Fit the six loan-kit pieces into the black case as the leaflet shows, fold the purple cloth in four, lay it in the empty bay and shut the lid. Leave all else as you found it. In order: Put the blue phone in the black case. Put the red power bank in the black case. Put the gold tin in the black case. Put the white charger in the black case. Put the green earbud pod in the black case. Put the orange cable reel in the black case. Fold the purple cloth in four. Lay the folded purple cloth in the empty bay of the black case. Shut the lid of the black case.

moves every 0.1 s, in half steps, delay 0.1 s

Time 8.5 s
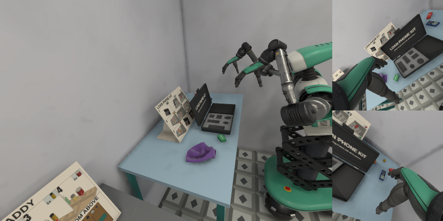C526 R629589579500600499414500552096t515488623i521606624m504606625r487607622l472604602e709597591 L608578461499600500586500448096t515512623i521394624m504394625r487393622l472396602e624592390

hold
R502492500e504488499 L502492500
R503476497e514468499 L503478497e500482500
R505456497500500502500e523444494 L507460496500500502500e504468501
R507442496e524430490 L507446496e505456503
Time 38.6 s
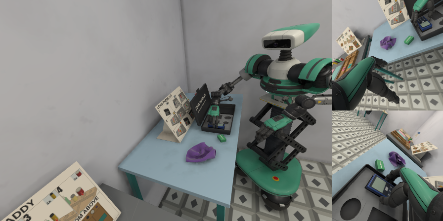C526 R567654485496599490457489411044t515514625i524573626m506573626r490543556l478542551e621628582 L612633409500600500599500486096t515512623i521394624m504394625r487393622l472396602e718579382

Rt500507499
Rm500496499r500500502
Rl500500501
Rl500500501
R500500500t501507500r500499501
R500502498504502499500l501499501
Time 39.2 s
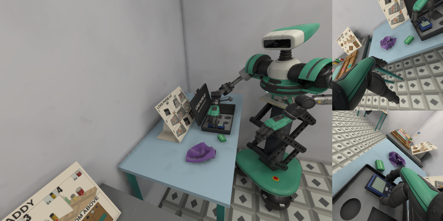C526 R567654485496599490457489411044t515514624i525573625m506573626r490542559l478541553e621628582 L612633409500600500599500486096t515512623i521394624m504394625r487393622l472396602e718579382

R499504496506504499500
R499504496r500500501
R501504498
hold
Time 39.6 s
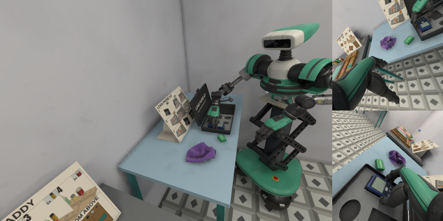C526 R567655484497600492455491411044t516513625i525573625m506573626r490541560l479540554e620628581 L612633409500600500599500486096t515512623i521394624m504394625r487393622l472396602e718579382

hold
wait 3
Rt499495500i500501500m500501500l501500500
Ri500500501m501500500
Rt499495500i500499500m501500500
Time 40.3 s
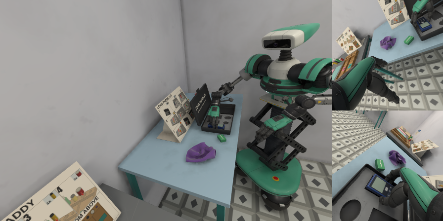C526 R567655484496600492455491411045t516512625i525573625m506572625r490541560l479540554e620628581 L613633409500600500599500486096t515512623i521394624m504394625r487393622l472396602e718579382

R500502500t499495499i500499499m500500501
Ri500500499m499501500
Rt500498500i500501500
Rm500501500
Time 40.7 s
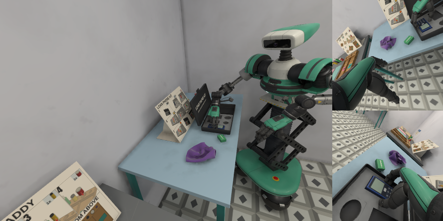C526 R567655484497600492455491411051t515506624i524572625m506572626r490541560l479540554e620628581 L613633409500600500599500486096t515512623i521394624m504394625r487393622l472396602e718579382

hold
hold
R500484500
R500466502
R502436516t500501500
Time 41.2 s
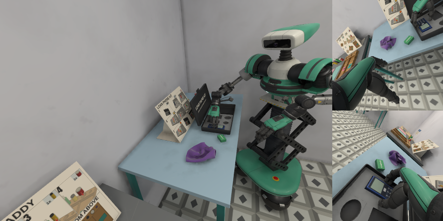C526 R567654484497600492455491411052t515505625i525573625m506572625r490541560l479540554e620628581 L612633409500600500599500486096t515512623i521394624m504394625r487393622l472396602e718579382

R505420538501502498500
R510414567501508498500
R518424590503514497500
R522432606504518499500
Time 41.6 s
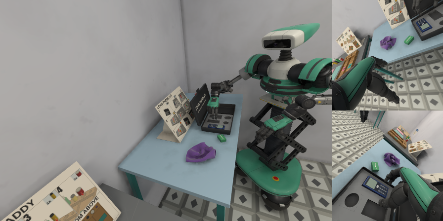C526 R569638494497600493452492413052t515506625i525573625m506573626r490541560l479540554e618623586 L612633408500600500599500486096t515512623i521394624m504394625r487393622l472396602e718579382

R523438612502520500500
R524440614501522498500
R526442615501522498500
R529444617501520498500
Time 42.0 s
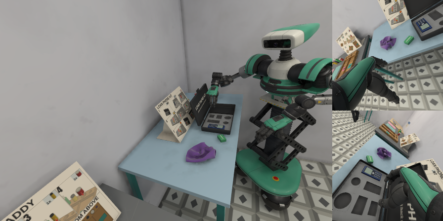C526 R574626516496600494440493421052t515506625i524573625m506573626r490541560l479540554e625616604 L612633409500600500599500486096t515512623i521394624m504394625r487393622l472396602e718579382

R530448614501520498500
R530454596503516497500
R527462578503512497500e560466543
R524466570501510498500e548526513
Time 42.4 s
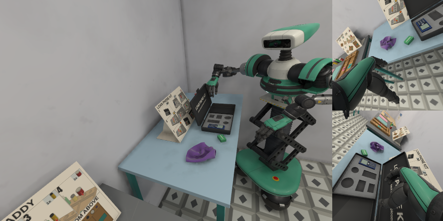C526 R579615537496600496430494429052t515506625i524573625m506573626r490541560l479540554e639600622 L613633409500600500599500486096t515512623i521394624m504394625r487393622l472396602e718579382

R527464586501514498500e548566494
R532458603501516498500
R535456617503520497500m500499500
R534460621503520497500
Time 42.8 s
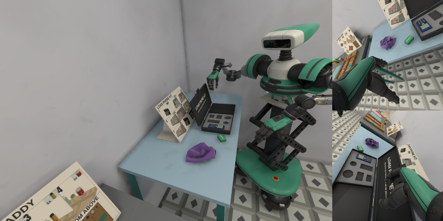C526 R585608555496600495424494436052t515506625i524573625m506573626r490541560l479540554e649611622 L612633408500600500599500486096t515512623i521394624m504394625r487393622l472396602e718579382

R526466623503522497500
R518476625503522497500e545508505
R509488630503524495500e556488519
R501498631503524495500e554486518
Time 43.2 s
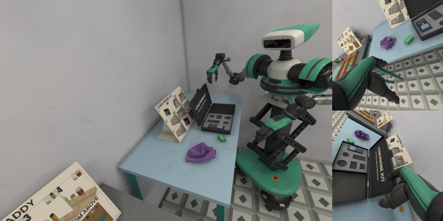C526 R590601580496600497415495448051t515506625i524573625m506572625r490541560l479540554e658619620 L612633409500600500599500486096t515512623i521394624m504394625r487393622l472396602e718579382

R493512629503524497500e538498505
R484524628503522497500
R475536624503518497500
R470544621503514497500
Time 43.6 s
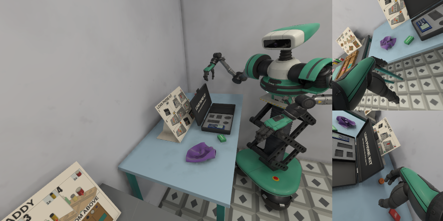C526 R588604605498600498408497462051t515506625i524573625m506572625r490541560l479540554e666618622 L613633409500600500599500486096t515512623i521394624m504394625r487393622l472396602e718579382

R467556615504512499500
R465566610502512500500
R462574604502514500500
R461578600504516499500
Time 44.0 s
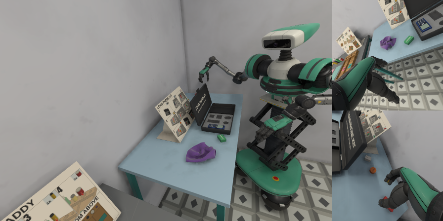C526 R581616628499600498405499469051t515506625i524573625m506572625r490541560l479540554e667619622 L613633409500600500599500486096t515512623i521394624m504394625r487393622l472396602e718579382

R462582596504520499500
R463584593502522500500
R466582587502524500500
R468578578504524501500
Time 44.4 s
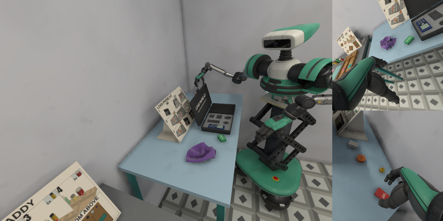C526 R573632647500600498402500482051t515506625i524573625m506572625r490541560l479540554e665618622 L612633409500600500599500486096t515512623i521394624m504394625r487393622l472396602e718579382

R474562560504518501500
R481544542502512501500
R491522523502508501500
R499510511
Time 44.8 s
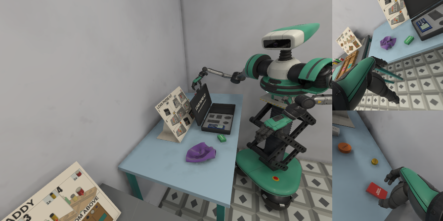C526 R568643658500600499400500494051t515506625i524573625m506572625r490541560l479540554e661617622 L612633409500600500599500486096t515512623i521394624m504394625r487393622l472396602e718579382

hold
hold
Ri500502500m500502500r500500501l500500501
Ri500506500m500507500r500500502l500500502
Rt500499500i499508500m500509500l500499502
